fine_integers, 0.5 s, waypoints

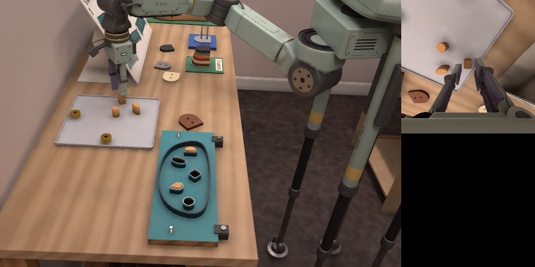R 753 -115 60, 0 1 -100, 35 -94 -1, 28. Base. Camera 740 936 687, -17 -78 -60, -98 17 6
75328,-11547,6013,-30865,-5563,21,2759,0,0,0

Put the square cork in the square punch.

75296,-11445,4233,-30872,-5562,15,2761,-6,4,0
